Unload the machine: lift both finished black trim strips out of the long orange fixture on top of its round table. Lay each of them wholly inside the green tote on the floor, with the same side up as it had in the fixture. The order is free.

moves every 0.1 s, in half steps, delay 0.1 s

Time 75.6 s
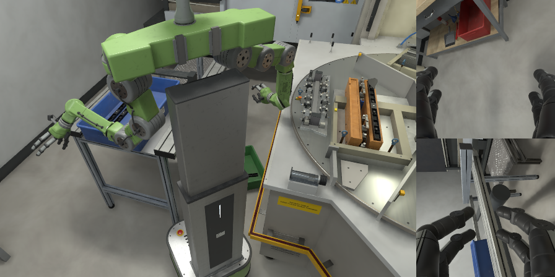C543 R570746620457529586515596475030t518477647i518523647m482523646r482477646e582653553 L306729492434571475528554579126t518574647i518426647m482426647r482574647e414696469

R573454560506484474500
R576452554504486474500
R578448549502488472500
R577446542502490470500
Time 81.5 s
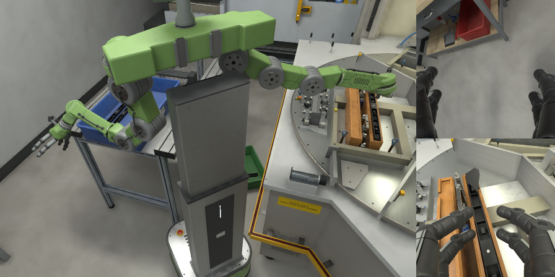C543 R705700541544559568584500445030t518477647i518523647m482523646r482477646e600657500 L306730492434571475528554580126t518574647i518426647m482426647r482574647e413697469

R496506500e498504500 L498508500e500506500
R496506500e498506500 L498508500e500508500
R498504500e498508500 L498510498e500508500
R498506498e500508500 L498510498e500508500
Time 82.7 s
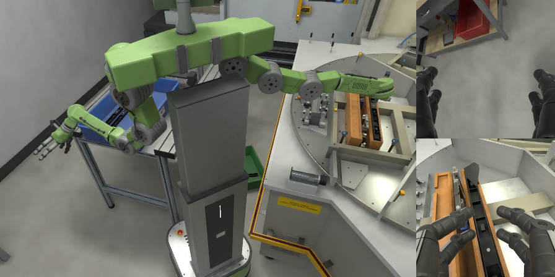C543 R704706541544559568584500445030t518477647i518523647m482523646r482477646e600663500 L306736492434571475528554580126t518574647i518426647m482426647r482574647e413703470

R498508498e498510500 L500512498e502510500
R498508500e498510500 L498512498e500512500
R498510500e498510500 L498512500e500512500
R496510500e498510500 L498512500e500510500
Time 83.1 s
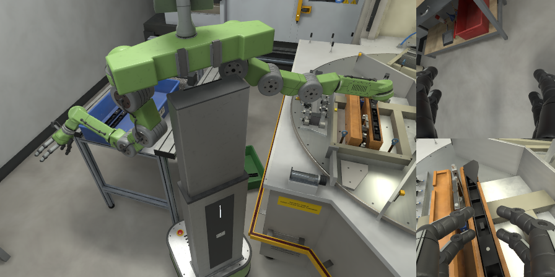C543 R705708541544559568584500445030t518477647i518523647m482523646r482477646e600665500 L306738492434571475528554579126t518574647i518426647m482426647r482574647e413705469

R498508500e498510500 L498512500e500510500
R498508498e498510500 L498510500e500510500
R498508498e498510500 L498512498e500510500
R498508500e498508500 L498510498e500510500
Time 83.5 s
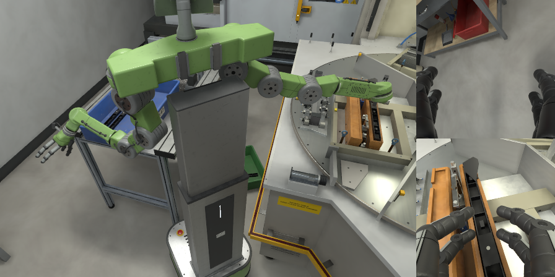C543 R704710541544559568584500445030t518477647i518523647m482523646r482477646e600667500 L306741492434571475528554579126t518574647i518426647m482426647r482574647e413707470

R498508500e498508500 L498510500e500510500
R498506500e498508500 L498510500e500510500
R498506498e498508500 L498510500e500508500
R498506498e498508500 L498510500e500508500
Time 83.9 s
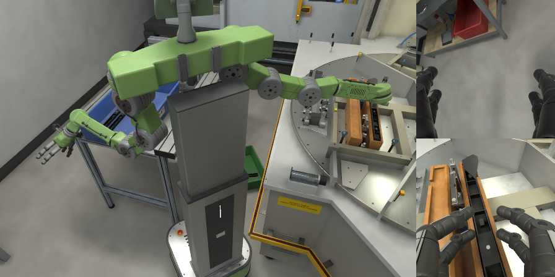C543 R705713541544559568584500445030t518477647i518523647m482523646r482477646e600670500 L306743492434571475528554579126t518574647i518426647m482426647r482574647e413710470

R498506498e498508500 L498508500e500508500
R496506500e498506500 L498508498e500508500
R496504500e498506500 L498508498e500506500
R498504500e498506500 L498508500e500506500
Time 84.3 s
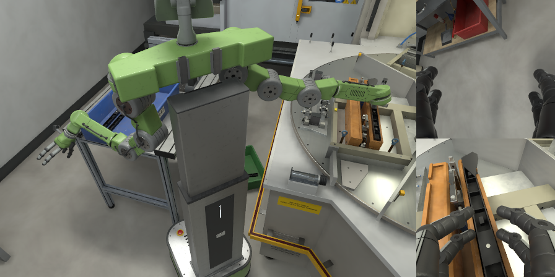C543 R704714541544559568584500445030t518477647i518523647m482523646r482477646e600671500 L306744492434571475528554579126t518574647i518426647m482426647r482574647e413711470

R498504500e500504500 L500508500e500506500
R498504500e498504500 Le500506500
Re498504500 L498504498
R498502498 L498506498
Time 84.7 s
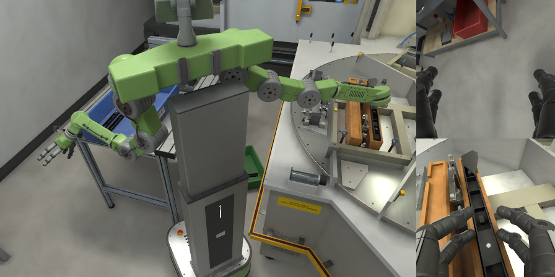C543 R704716541544559568584500445030t518477647i518523647m482523646r482477646e600673500 L306746492434571475528554579126t518574647i518426647m482426647r482574647e413713469

hold
L498504500
R498502500
Rm500500501
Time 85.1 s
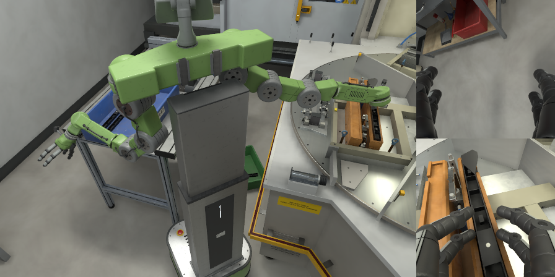C543 R704716541544559568584500445030t518477647i518523647m482523646r482477646e600673500 L306746492434571475528554579126t518574647i518426647m482426647r482574647e414713469

hold
hold
Rt500505500i500495500m500496500r500504500
Rm500495500
Rt500505500i500494500m500495500r500505500
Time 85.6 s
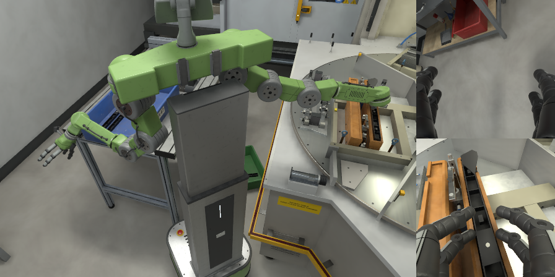C543 R705716541544559568584500445025t518480647i518521647m482522647r482478647e600672500 L306746492434571475528554579126t518574647i518426647m482426647r482574647e414713469

Rt500503500m500495500r500501500
R496502500t500503498i500495498m500495498r500505498
Rt500505497i500492496m500490496r500510496
Rt500507497i500489495m500486495r500513495
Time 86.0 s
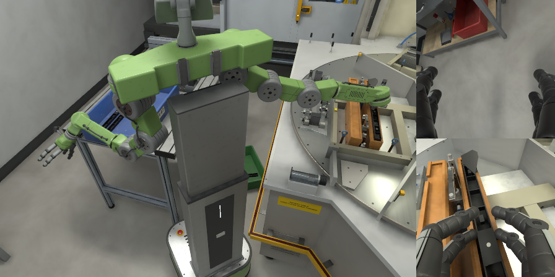C543 R705716541544559568584500445014t518485646i518515646m482520647r482480646e600672500 L306746492434571475528554579126t518574647i518426647m482426647r482574647e414713469

Ri500492497
Rr500512496
Ri500499500
hold
R496498500 L498498500
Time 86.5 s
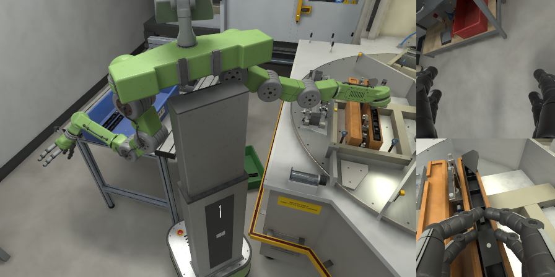C543 R705716541544559568584500445000t518491643i518506642m482519646r482481646e600672500 L306746492434571475528554579126t518574647i518426647m482426647r482574647e414713469

R496486500e500492500 L498486500e500488500
R498468500e498476502 L498470500e500474500
R500448500e500466500 L498456498e498464502
R498456498e498466502 L498460498e500466500
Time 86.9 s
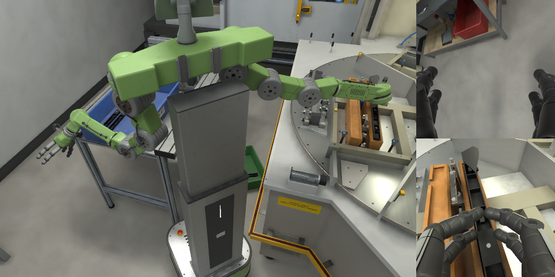C543 R705711541544559568584500445000t518491643i518506642m482519646r482481646e600671500 L306741492434571475528554579126t518574647i518426647m482426647r482574647e413710470

R496464498e500468500 L498470500e500470500
R496466500e500468500 L496472500e500470500
R498464500e500466500 L498470500e500468500
R498466500e500466500 L498470500e500468500
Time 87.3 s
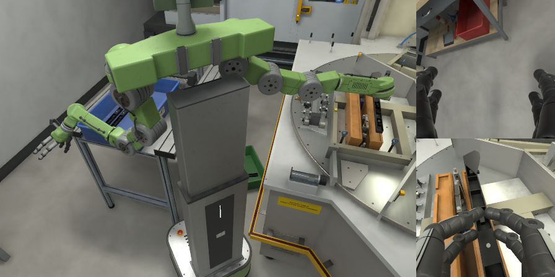C543 R704704541544559568584500445000t518491643i518506642m482519646r482481646e600664500 L306734492434571475528554579126t518574647i518426647m482426647r482574647e413703470

R498466498e500466500 L498470500e500468500
R498474498e502466500 L498478498e502470498
Re502476500 Le502480498
hold
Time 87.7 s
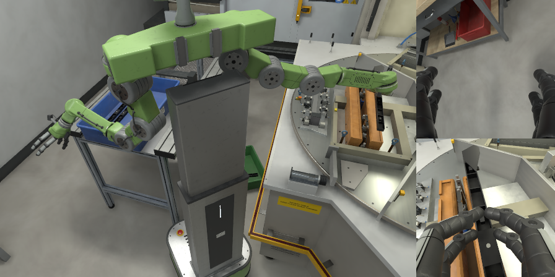C543 R705698541544559568584500445000t518491643i518506642m482519646r482481646e600657500 L306728492434571475528554580126t518574647i518426647m482426647r482574647e413696470

hold
hold
hold
L498500500
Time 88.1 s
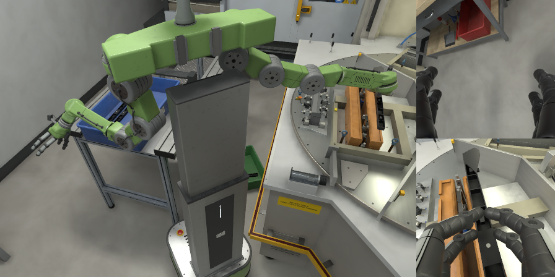C543 R705698541544559568584500445000t518491643i518506642m482519646r482481646e600655500 L306728492434571475528554579126t518574647i518426647m482426647r482574647e413695470

hold
R498492506500498498500
R500482524499494492500
R502474546499492486500
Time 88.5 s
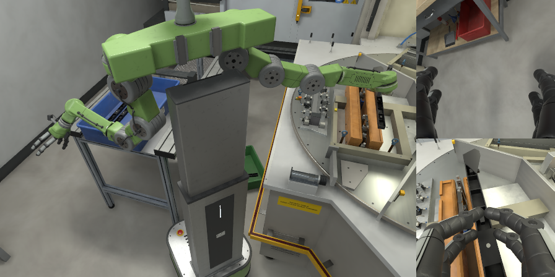C543 R705697542544558568584499446000t518491643i518506642m482519646r482481646e600655500 L306728492434571475528554580126t518574647i518426647m482426647r482574647e413695470

R499472566499490486500
R491474582499488490500
R484476595497488492500
R478484603496490496500
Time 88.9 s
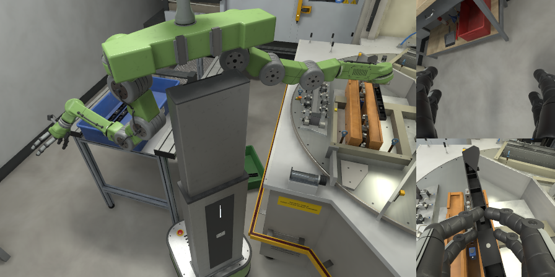C543 R704692558543555571588491453000t518491643i518506642m482519646r482481646e600654506 L306728492434571475528554579126t518574647i518426647m482426647r482574647e413695470

R469490604498492502500
R462496601498494506500
R456502599499494510500
R450506594501494512500
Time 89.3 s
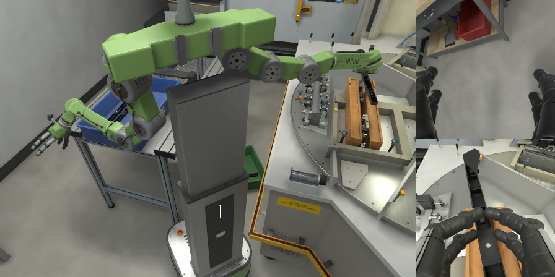C543 R698691580538558572591492459000t518491643i518506642m482519646r482481646e599654517 L306728492434571475528554579126t518574647i518426647m482426647r482574647e413695470

R445508590503496516500
R439512587503496518500
R435514585504496522500
R431516579504496524500
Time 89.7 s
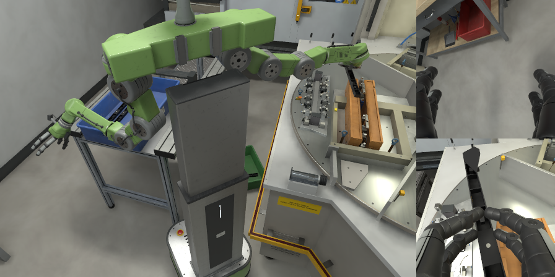C543 R686694601528561574592504462000t518491643i518506642m482519646r482481646e596654527 L306728492434571475528554579126t518574647i518426647m482426647r482574647e413695470

R428516576504496526500
R424516574504496526500
R422516570504496526500
R418516566504496526500
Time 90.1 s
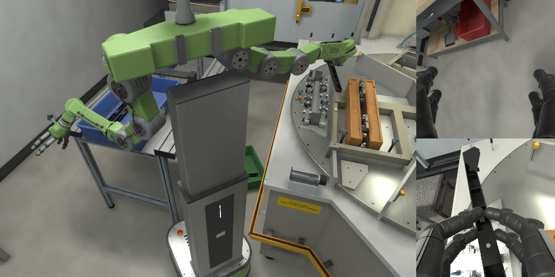C543 R668699620512563577590525465000t518491643i518506642m482519646r482481646e592654537 L306728492434571475528554579126t518574647i518426647m482426647r482574647e413695470

R417514563504496526500
R415516561502494528500
R413518557502492528500
R411518553502492526500
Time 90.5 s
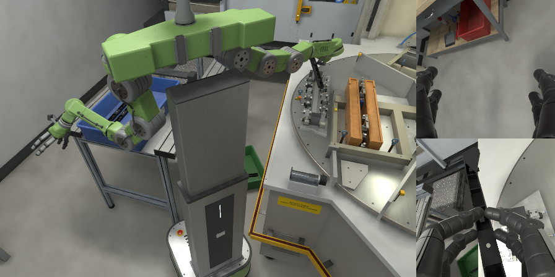C543 R650703634497563578584544469000t518491643i518506642m482519646r482481646e587655544 L306728492434571475528554579126t518574647i518426647m482426647r482574647e413695470

R408522547500492528500
R407526539500490530500
R405532530502490530500
R404540520501490532500
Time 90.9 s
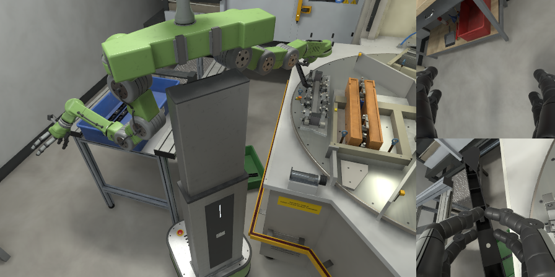C543 R630710644479560577575561474000t518491643i518506642m482519646r482481646e584655549 L306728492434571475528554579126t518574647i518426647m482426647r482574647e413695470

R405546506501492534500e489500515
R410548495503494534500e486524503
R415552483503494532500e492514503
R422552476502494530500e499488508
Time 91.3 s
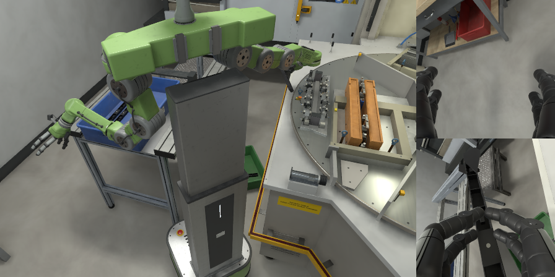C543 R612720645462552577561576478000t518491643i518506642m482519646r482481646e581657551 L306728492434571475528554579126t518574647i518426647m482426647r482574647e413695469

R424550468502496526500e503472508
R425556458500498522500e502484506
R435548459501500516500
R443544461501500512500
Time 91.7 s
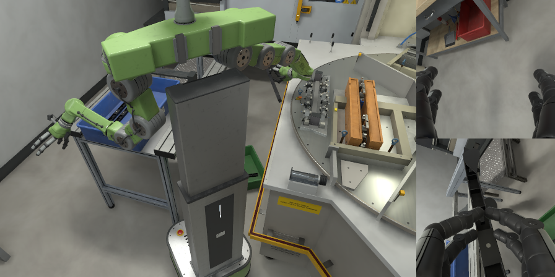C543 R596731639453544576546586479000t518491643i518506642m482519646r482481646e582653553 L306728492434571475528554579126t518574647i518426647m482426647r482574647e414695469

R453536466
R464528471500500504500
R481514482
hold
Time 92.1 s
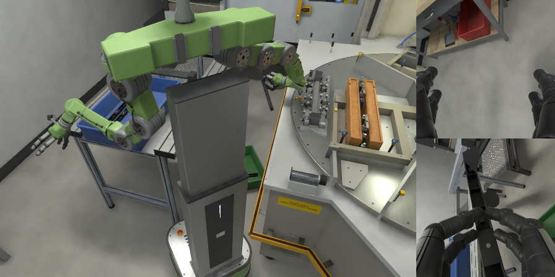C543 R587739633451541577542588479000t518491643i518506642m482519646r482481646e582652553 L306728492434571475528554579126t518574647i518426647m482426647r482574647e414695469

hold
R498498498
hold
R491504491
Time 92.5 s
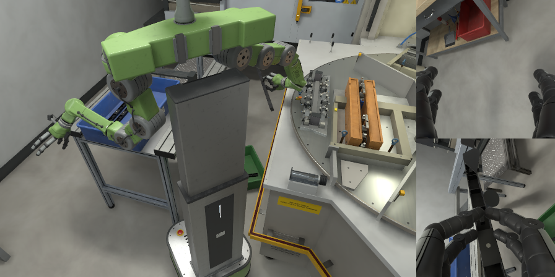C543 R587739633451541577542588479000t518491643i518506642m482519646r482481646e582653553 L306728492434571475528554579126t518574647i518426647m482426647r482574647e414695469

R476516478500502502500
R461530465
R449542456502504498500
R442548445500506496500
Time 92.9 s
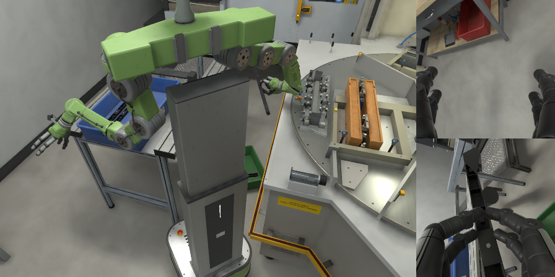C543 R581744628451541577541589479000t518491643i518506642m482519646r482481646e582652553 L306728492434571475528554579126t518574647i518426647m482426647r482574647e414695469

R437550433501506492500
R436548425501506488500
R434544418499508484500
R439536413499508482500
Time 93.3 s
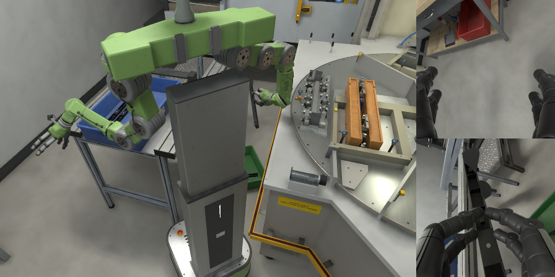C543 R568756614459544580546586477000t518491643i518506642m482519646r482481646e582653553 L306728492434571475528554579126t518574647i518426647m482426647r482574647e414695469

R444530405500508478500
R452522400498506474500
R460514394498506472500
R471508391498506470500
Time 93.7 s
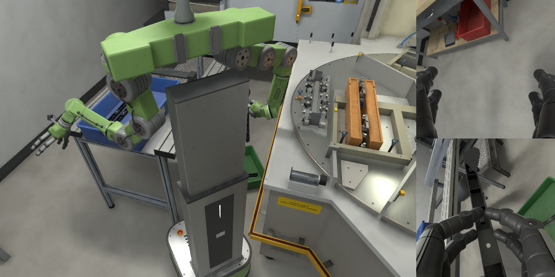C543 R557762594472551581559576473000t518491643i518506642m482519646r482481646e583654551 L306728492434571475528554579126t518574647i518426647m482426647r482574647e414695469

R483506390497504466500
R495506391495502465500
R505506394497502466500
R506508402497502468500
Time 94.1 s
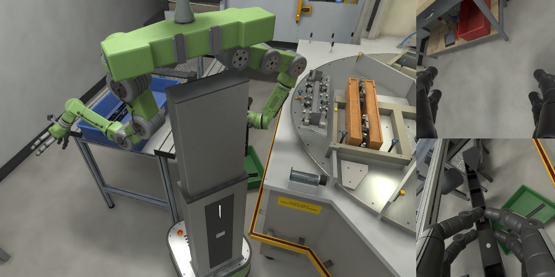C543 R554764570488558580575558469000t518491643i518506642m482519646r482481646e591657537 L306728492434571475528554579126t518574647i518426647m482426647r482574647e414695469

R505506412496500470500
R500502422498502474500
R490498431498506476500
R472492448496510476500
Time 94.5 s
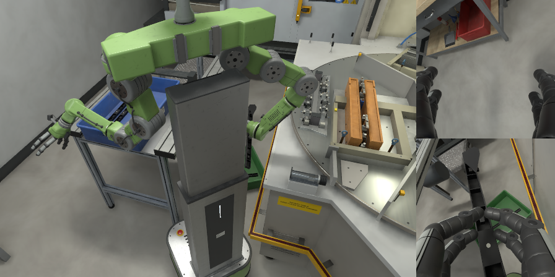C543 R555765552503561579585541466000t518491643i518506642m482519646r482481646e597662508 L306728492434571475528554579126t518574647i518426647m482426647r482574647e414695469

R446488468494516473500
R420486492494520473500
R399482512494524475500e413600457
R391476527496526480500e391608459
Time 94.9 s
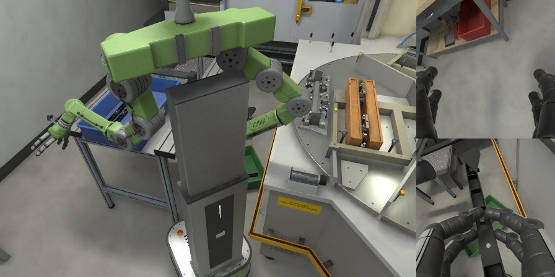C543 R543762547524561575586523454000t518491643i518506642m482519646r482481646e588673487 L306728492434571476528554580126t518574647i518426647m482426647r482574647e414695469

R396470540495528482500e376604472
R418468551495528486500
R444472566497526492500
R471478580498524494500
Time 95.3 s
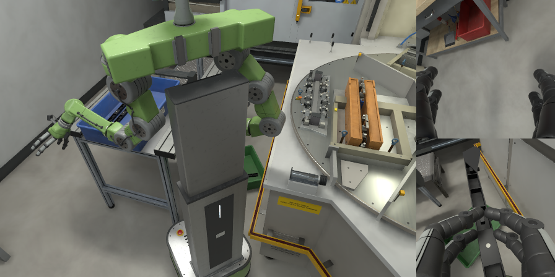C543 R523756558547560565575510435000t518491643i518506642m482519646r482481646e557698480 L306729492434571475528554579126t518574647i518426647m482426647r482574647e413696470

R493482592498522496500
R506482599500520498500
R518480604500518500500
R523478606502516502500
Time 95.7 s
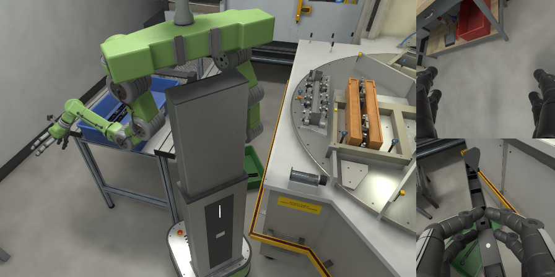C543 R523752579558560555565508424000t518491643i518506642m482519646r482481646e534705484 L306729492434571475528554580126t518574647i518426647m482426647r482574647e413696470

R529478607502516502500
R534478603502514502500
R536476601504512502500
R540476602506512504500
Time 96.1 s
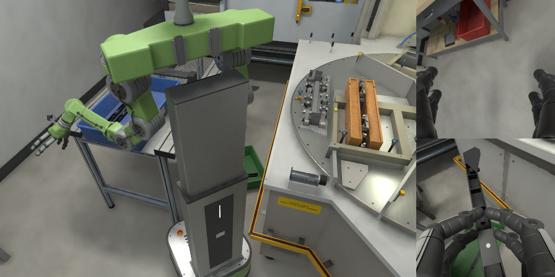C543 R530748599563560550556509418000t518491643i518506642m482519646r482481646e524707496 L306729492434571475528554579126t518574647i518426647m482426647r482574647e413696470

R542476600506512504500
R544476598506512502500
R544474596506510502500
R544474596508508503500
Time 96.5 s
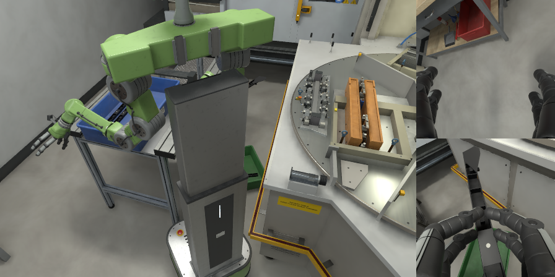C543 R540742621566560545548513413000t518491643i518506642m482519646r482481646e517706515 L306729492434571475528554579126t518574647i518426647m482426647r482574647e414696469

R546474596510508503500
R547474592512508503500
R545472586512508503500
R542474576512506501500
